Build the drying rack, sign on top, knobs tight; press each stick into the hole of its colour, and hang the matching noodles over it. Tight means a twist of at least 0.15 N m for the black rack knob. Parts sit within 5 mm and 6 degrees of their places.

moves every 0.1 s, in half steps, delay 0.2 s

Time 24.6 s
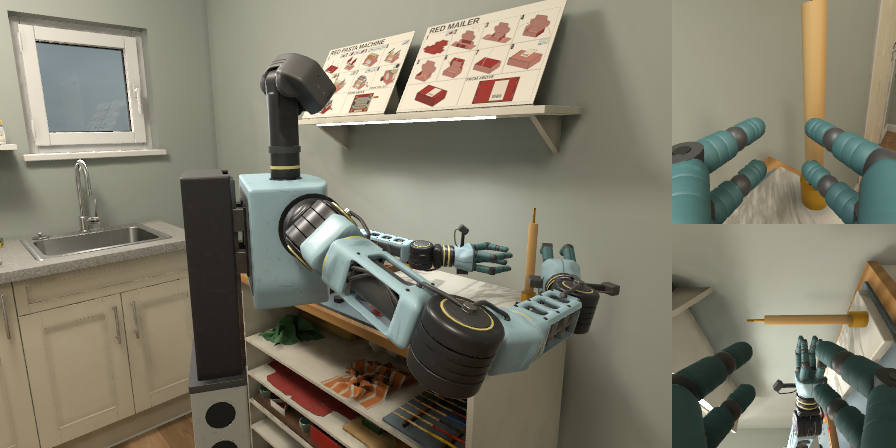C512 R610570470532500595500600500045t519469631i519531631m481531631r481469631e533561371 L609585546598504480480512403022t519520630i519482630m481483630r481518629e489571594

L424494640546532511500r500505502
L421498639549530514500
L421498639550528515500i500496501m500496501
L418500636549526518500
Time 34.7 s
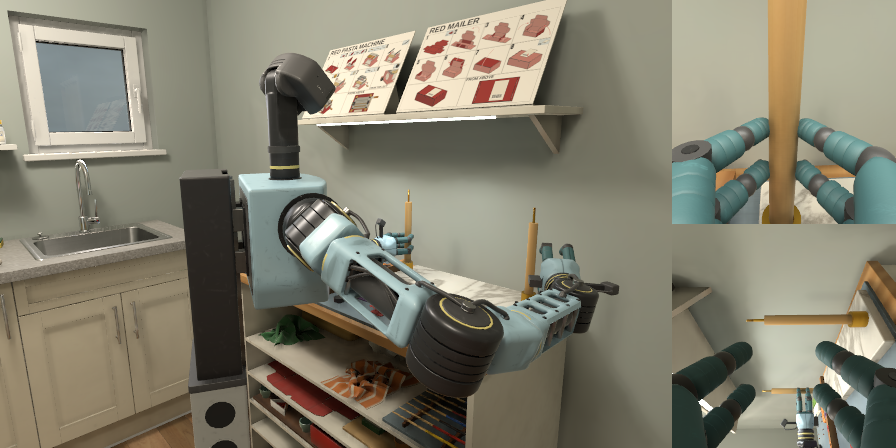C512 R610570471532500595500600500045t519469631i519531631m481531631r481469631e533561371 L557590606580500560560498420016t519516630i519484631m481483631r481515631e453554605

hold
hold
Li500524489m500524489r500478490
Lt500490497i500518492m500518492r500483493
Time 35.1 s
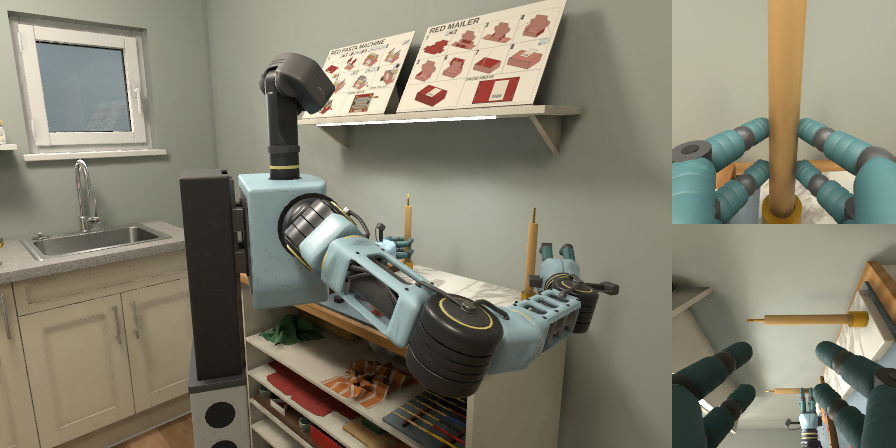C512 R610570470532500595500600500045t519469631i519531631m481531631r481469631e533561371 L557592606580500559559498420016t519516630i519484631m481483631r481515631e453554605

Lt500497499i500506498m500506498r500494498
Lt500501500i500499500m500499500r500501500
Lt500503500i500497500m500497500r500503500
Lt500505500i500495500m500495500r500505500
Lt500507500i500493500m500494500r500508500
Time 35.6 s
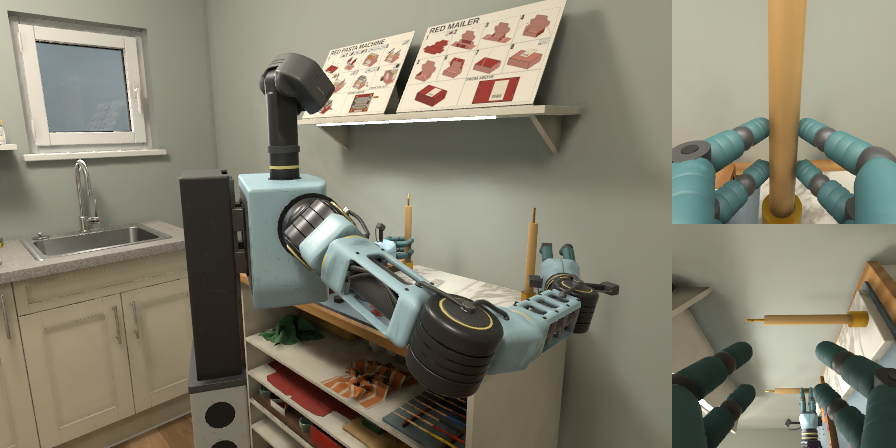C512 R610570471532500595500600500045t519469631i519531631m481531631r481469631e533561371 L557592606580500559559498420019t519517630i519482631m481482631r481517631e453554605

hold
Li500497500m500497500r500504500
L496498497t500501501
L486498489
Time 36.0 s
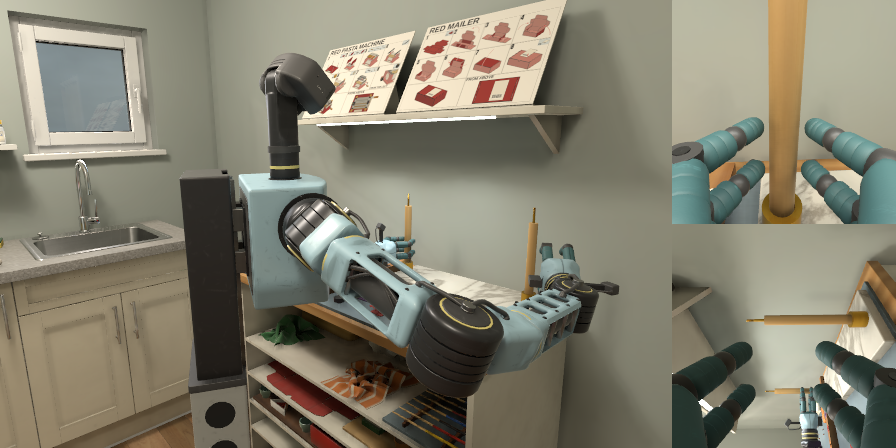C512 R610570471532500595500600500045t519469631i519531631m481531631r481469631e533561371 L557592606580500559559498420032t519524630i519476631m481476631r481524631e453554605

L471498481498502501500
L460500477488508504500
L454504478478512509500t500502500i500497500m500498500r500503500
L454508487461520517500
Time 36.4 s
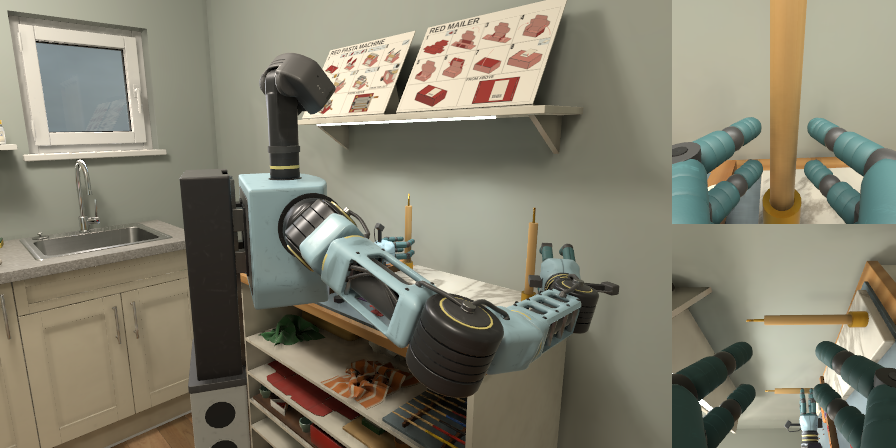C512 R610570471532500595500600500045t519469631i519531631m481531631r481469631e533561371 L554592604581501559559498419033t519525631i519476631m481475631r481524631e452551605

L457510494451528522500t500502500m500498500
L460508500444534527500
L460508500442536531500
L460504500444536532500
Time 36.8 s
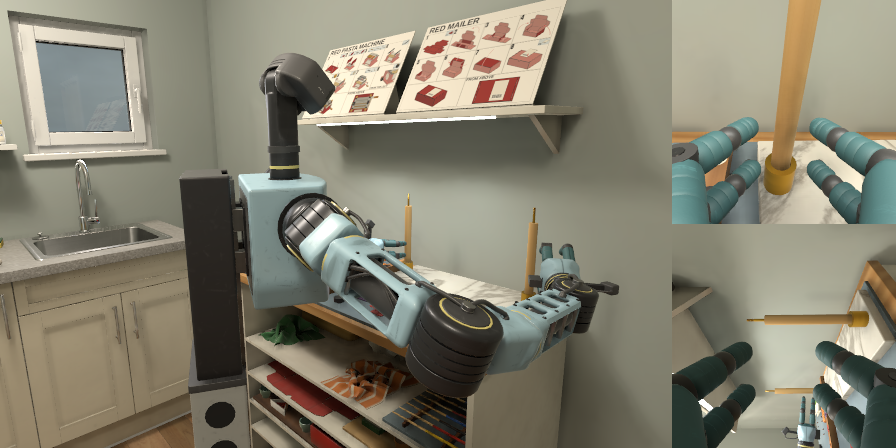C512 R610570471532500595500600500045t519469631i519531631m481531631r481469631e533561371 L547594601587521545549484414037t519527631i519473631m481474631r481527631e445531604

L462504499450534534500e446432458
L462502501456532533500e436478465
L465502502460530533500
L465500502466530535500
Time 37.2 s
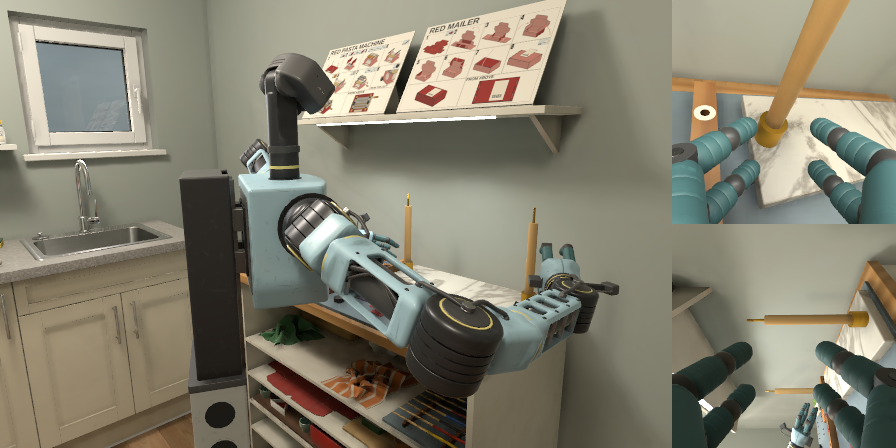C512 R610570470532500595500600500045t519469631i519531631m481531631r481469631e533561371 L540596600587548515535463414038t519527631i519473631m481473631r481527631e436516596

L463500498469530537500
L462498494472532543500
L460496491473534549500
L461496488480530559500
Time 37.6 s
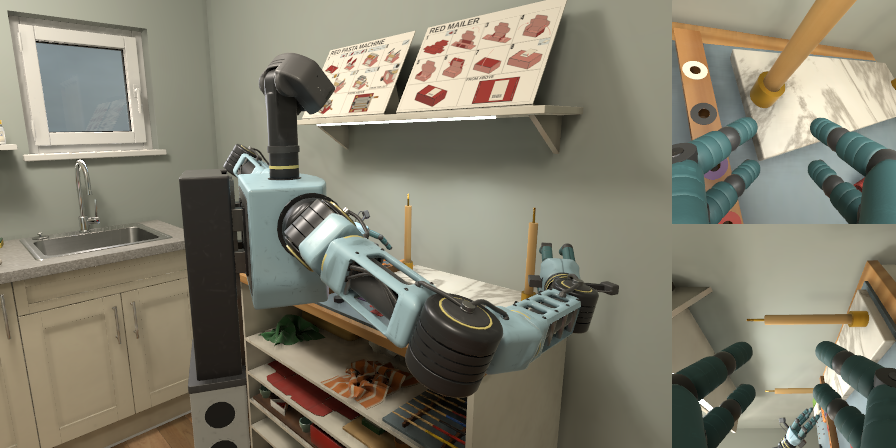C512 R610570471532500595500600500045t519469631i519531631m481531631r481469631e533561371 L534596600575565489529452417038t519527631i519473631m481473631r481527631e427523594

L461500488490524565500e543502523
L464508491505510569500e551504526
L471516496518496569500
L481524503529480564500
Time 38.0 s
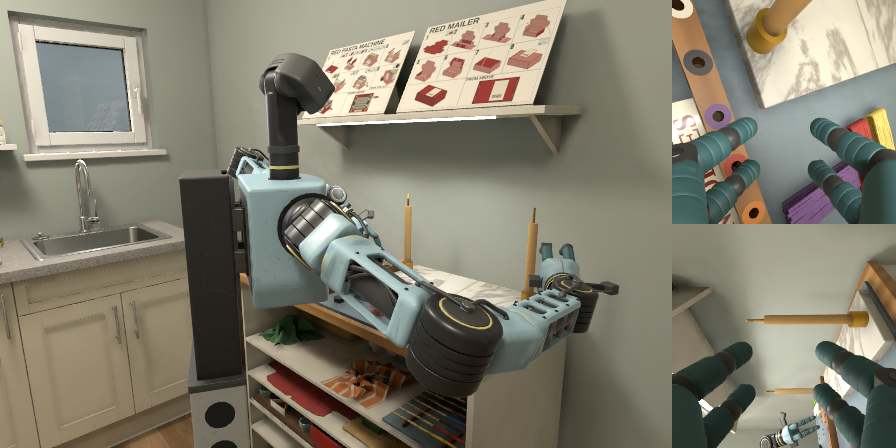C512 R610570471532500595500600500045t519469631i519531631m481531631r481469631e533561371 L526597597545584470533453418038t519527631i519473631m481473631r481527631e433523597

L490532507535470558500
L498532510534464546500
L501530511530466534500
L502520508520478519500
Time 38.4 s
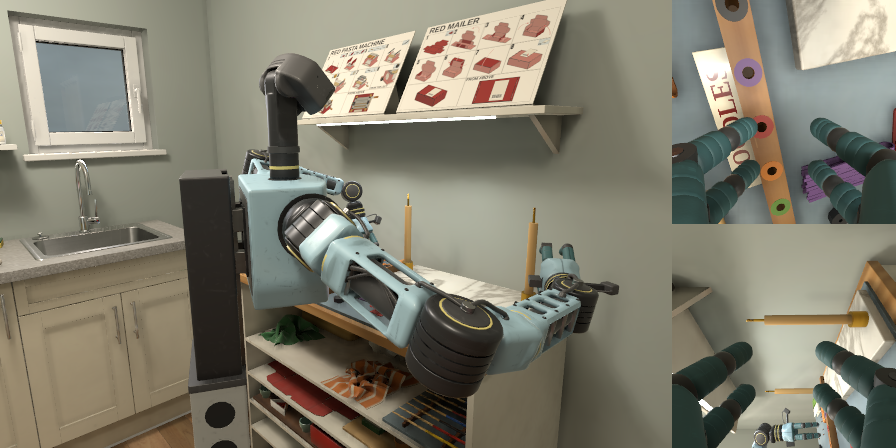C512 R610570471532500595500600500045t519469631i519531631m481531631r481469631e533561371 L522602598511599488555483418038t519527631i519473631m481473631r481527631e443528602

L502510504512490510500
hold
hold
hold
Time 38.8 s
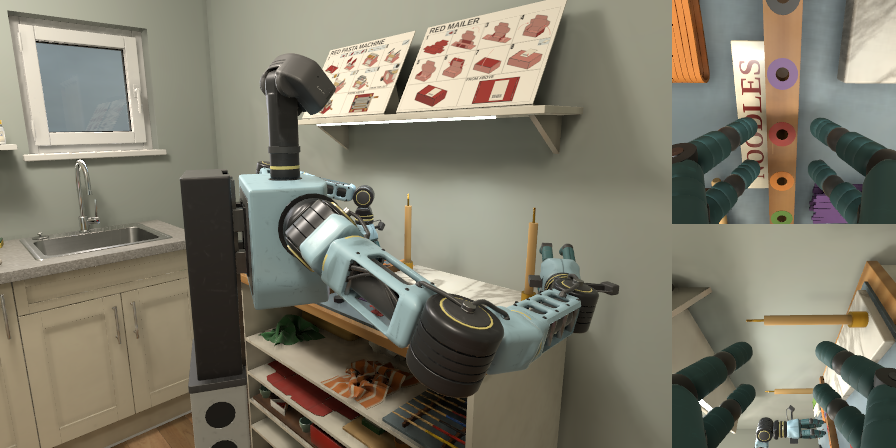C512 R610570471532500595500600500045t519469631i519531631m481531631r481469631e533561371 L522605600500600500566500425038t519527631i519473631m481473631r481527631e447534605

hold
hold
L497508499
L497518499
L497528499
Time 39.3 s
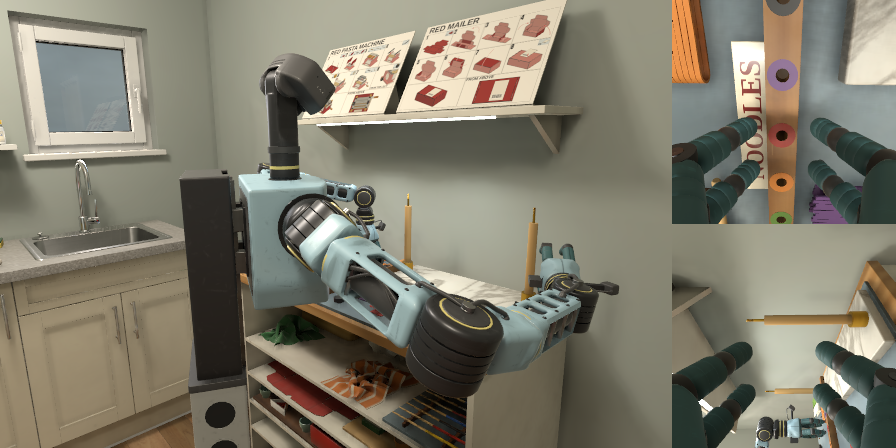C512 R610570471532500595500600500045t519469631i519531631m481531631r481469631e533561371 L522605600500600500566500425038t519527631i519473631m481473631r481527631e447535605

L497534499499500498500
L497532499
L496528500
hold
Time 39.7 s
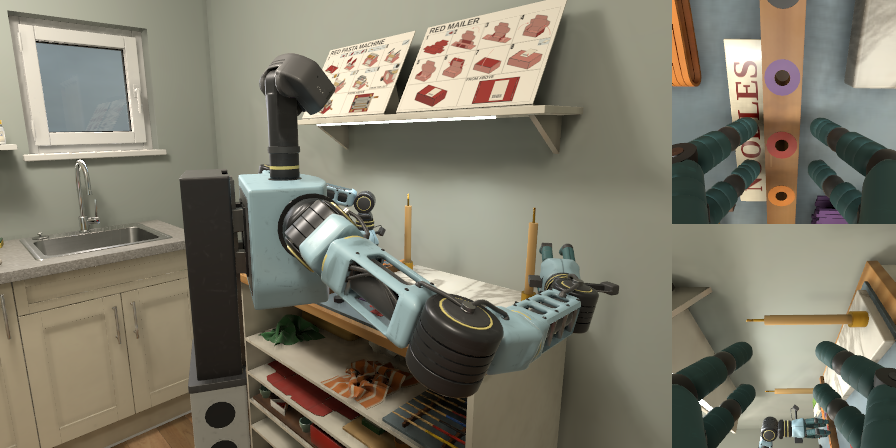C512 R610570471532500595500600500045t519469631i519531631m481531631r481469631e533561371 L522611600500600500566500425038t519527631i519473631m481473631r481527631e448536605

L497508499
hold
Lt500494500i500505500m500505500r500495500
hold
Lr500495500
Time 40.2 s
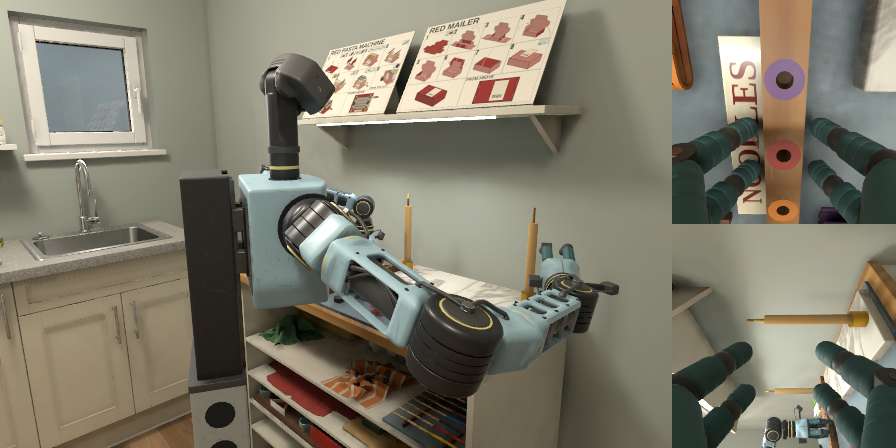C512 R610570471532500595500600500045t519469631i519531631m481531631r481469631e533561371 L522613600500600500566500425038t519527631i519473631m481473631r481527631e448537605

Lt500494500i500505500m500505500r500495500
Lt500499500i500505500m500504500r500495500
Lm500504500r500495500
Li500505500m500499500r500499500
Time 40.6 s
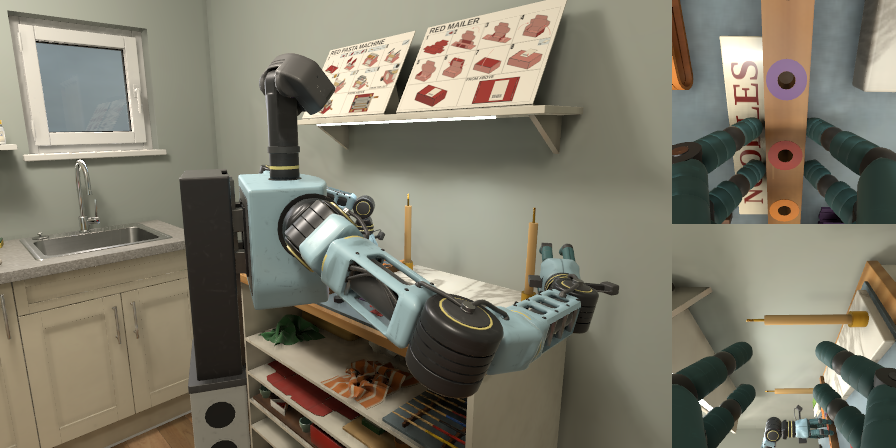C512 R610570471532500595500600500045t519469631i519531631m481531631r481469631e533561371 L522613600500600500566500425027t519521632i519478631m481478631r481522631e448537605

Lt500485495i500517494m500518494r500481493
Lt500473487i500534482m500535482r500464480
Lt500465479i500544468m500545468r500453466
Lt500467480r500455467
Lt500468482
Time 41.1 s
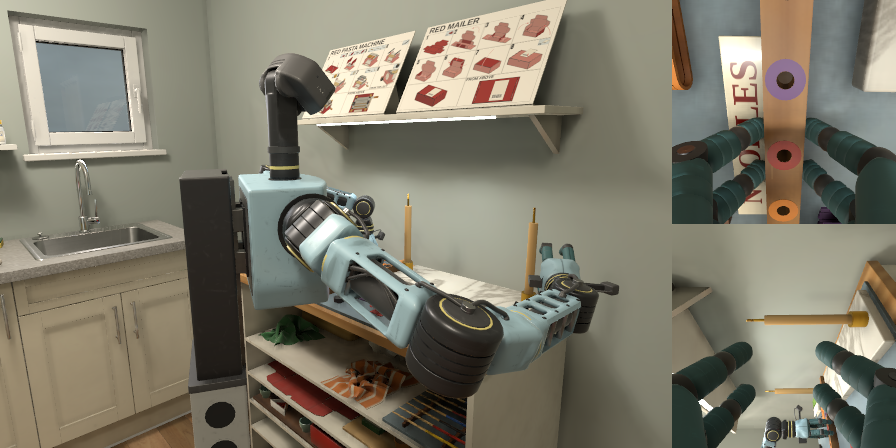C512 R610570471532500595500600500045t519469631i519531631m481531631r481469631e533561371 L522613600500600500566500425022t519519631i519481631m481481631r481519631e448537605

Lr500456468
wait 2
R497496499 L497496499
R497486499e501488502 L497486499e500488500
R497470499e501472502 L498470501e500472500
R497452499e501454502 L498452501e500456500
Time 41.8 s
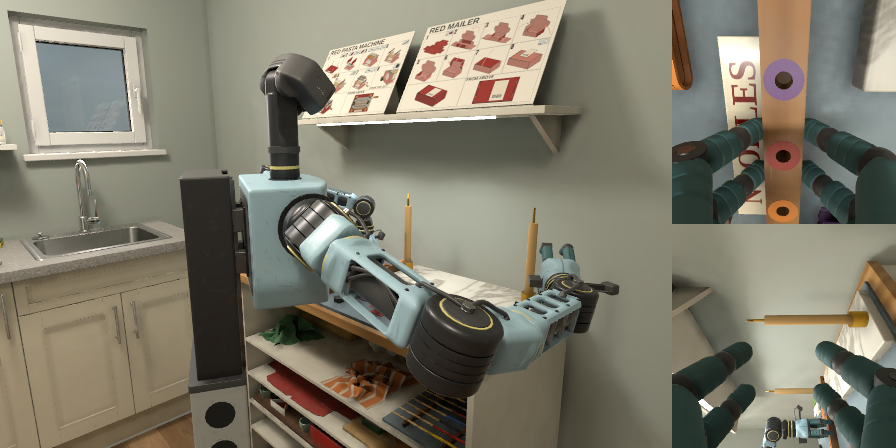C512 R610570471532500595500600500045t519469631i519531631m481531631r481469631e533561371 L522613600500600500566500425021t519518630i519481631m481481631r481518631e448536605

R496440497e503444501 L497436499e500446500
R496432497e502440499 L496428497e497442499
R499436498e503444501 L498434496e500446500
R499444498e503448501 L499442498e500450500
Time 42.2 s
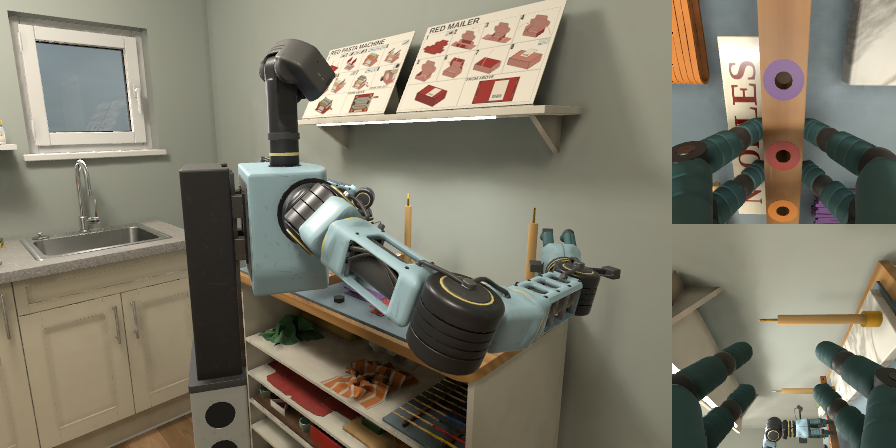C512 R610560471532500595500600500045t519469631i519531631m481531631r481469631e533552371 L522603600500600500566500425021t519518630i519481631m481481631r481518631e448527605

R499452498e501454502 L499452498e503454501
R497452499e501452502 L497450499e503454501
R497446499e501450502 L497444499e500450500
R497446499e501448502 L497444499e500450500
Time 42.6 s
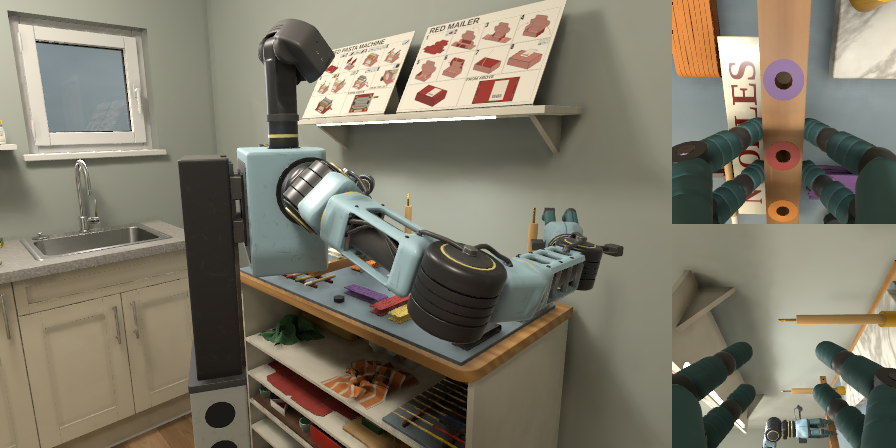C512 R610551471532500595500600500045t519469631i519531631m481531631r481469631e533543371 L522594600500600500566500425021t519518630i519481631m481481631r481518631e448518605

R496448497e501448502 L497446499e503450501
R498454496e501450502 L497452499e503452501
R498464496e502460504 L499462498e504460500
Re502476504
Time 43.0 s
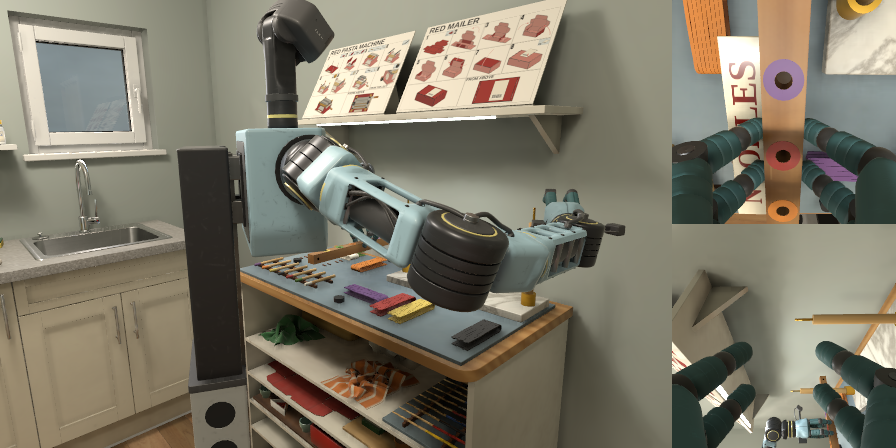C512 R610541471532500595500600500045t519469631i519531631m481531631r481469631e533533371 L522585600500600500566500425021t519518630i519481631m481481631r481518631e448509605

R497492499
hold
hold
hold
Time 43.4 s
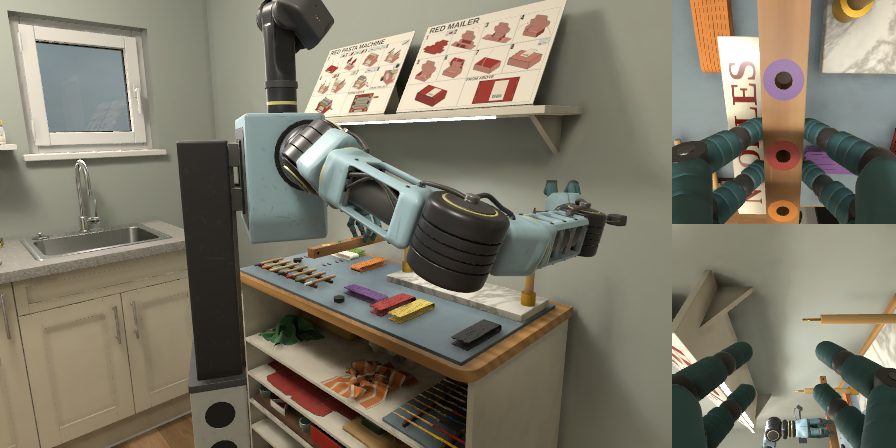C512 R610539471532500595500600500045t519469631i519531631m481531631r481469631e533530371 L522583600500600499566500425021t519518630i519481631m481481631r481518631e448506605

L492476493
L486454489
L480430487502502499500
L479418488504506498500
L480414501508512494500
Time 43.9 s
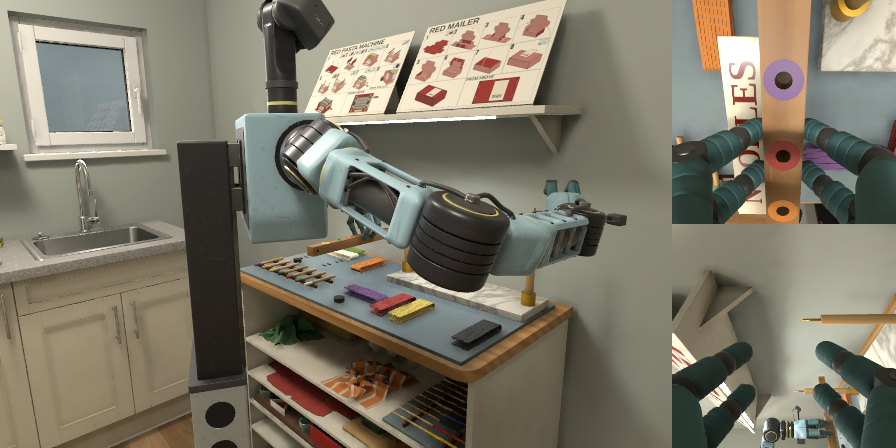C512 R610539471532500595500600500045t519469631i519531631m481531631r481469631e533530371 L521578599500600500566500425021t519518630i519481631m481481631r481518631e446501604

L485418514512520492500t500469483i500544467m500544467
L493424530516528488500
L499432538520534486500
L502438541524538486500
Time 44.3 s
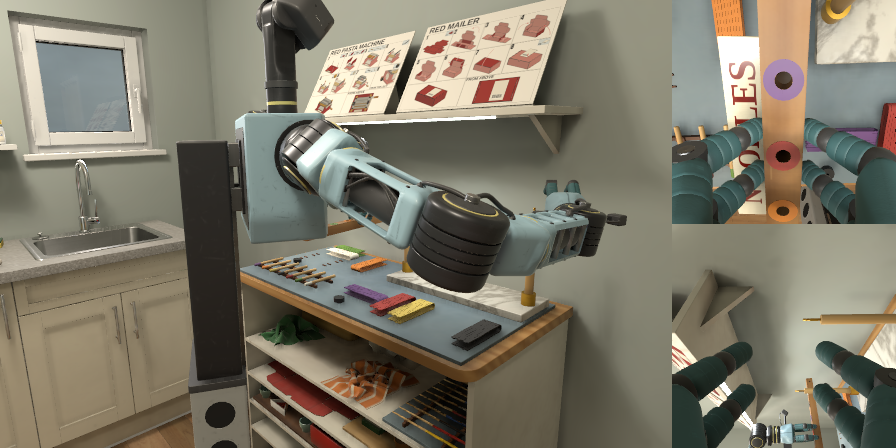C512 R610539471532500595500600500045t519469631i519531631m481531631r481469631e533530371 L518564600505600505560501420021t519518630i519481631m481481631r481518631e440492600

L507444537526538485500
L511448532527540487500
L517452525528540489500
L521454521528540489500
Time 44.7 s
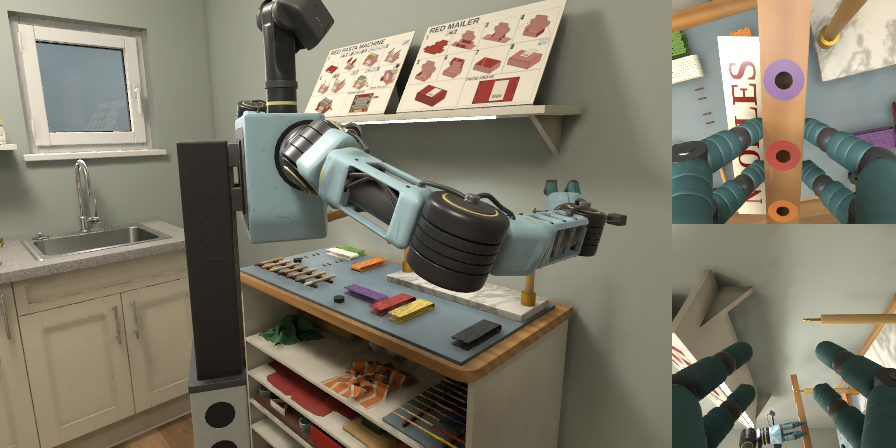C512 R610539471532500595500600500045t519469631i519531631m481531631r481469631e533530371 L520554608516597517540509409021t519518630i519481631m481481630r481518631e435486596

L524458517527538491500
L526462512527538491500
L529466508528538493500
L530468503530540494500
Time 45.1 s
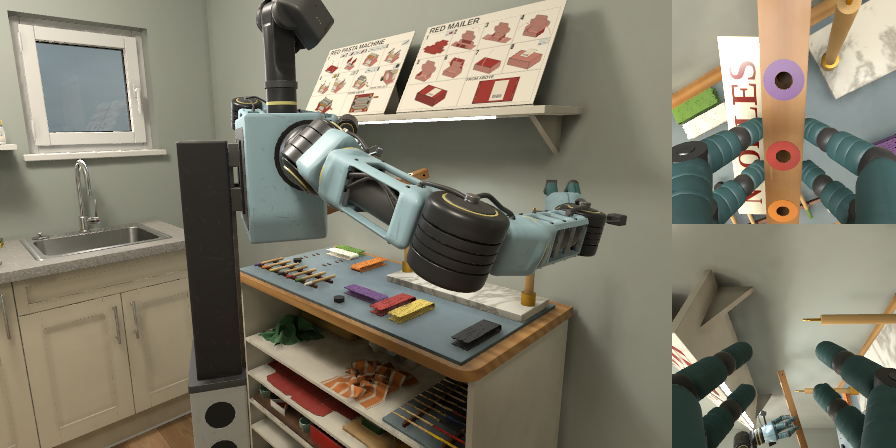C512 R610539471532500595500600500045t519469631i519531631m481531631r481469631e533530371 L524546612527592527519523404021t519518630i519481631m481481630r481518631e433485595

L533470499530538494500
L536472496530538494500
L539476492531538496500
L541478489533538495500
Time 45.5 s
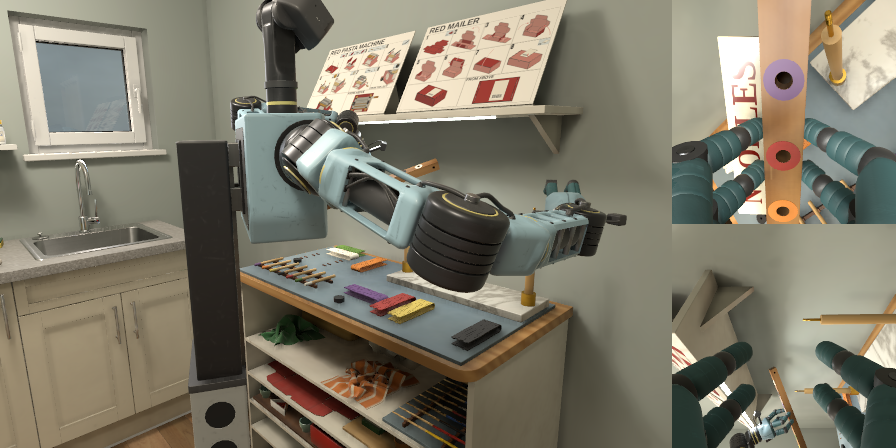C512 R610539471532500595500600500045t519469631i519531631m481531631r481469631e533530371 L530541613537586536497539408021t519518630i519481631m481481630r481518631e433486595

L542480486534536497500
L544482481534534497500
L546482475534534497500
L548484472535534494500e529534522
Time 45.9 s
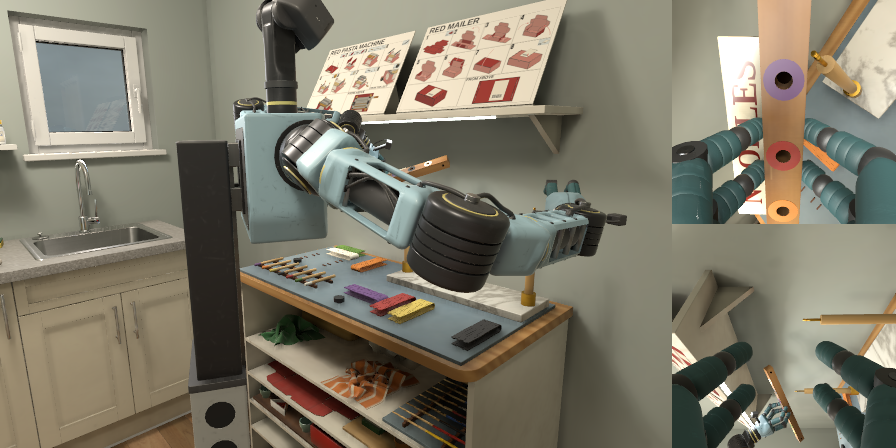C512 R610539471532500595500600500045t519469631i519531631m481531631r481469631e533530371 L538537612548577542478557421021t519518630i519481631m481481630r481518631e436488597

L549486469537532493500e534542523
L554488465539530492500e545552527
L557490458539528492500t500470484e551564531
L563494451539528489500e562596532
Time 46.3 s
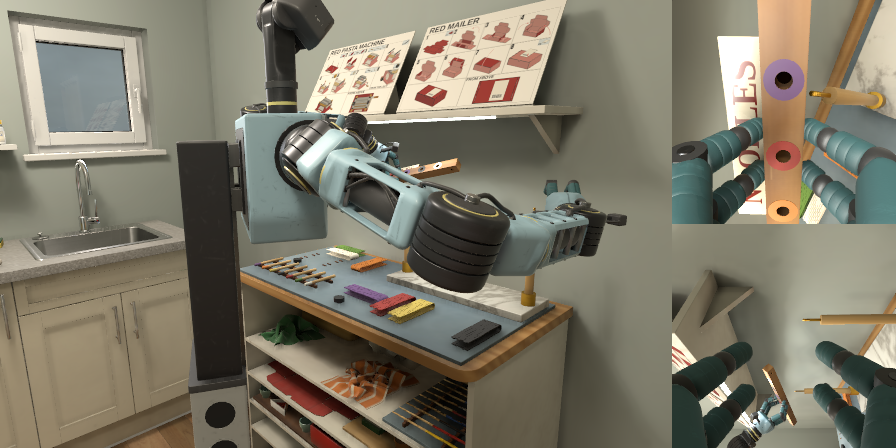C512 R610539471532500595500600500045t519469631i519531631m481531631r481469631e533530371 L547535607559566547466573441021t519518630i519481631m481481630r481518631e442494601

L566496445539526485500
L570496439538522481500
L575498430536516478500
L576500420533510472500
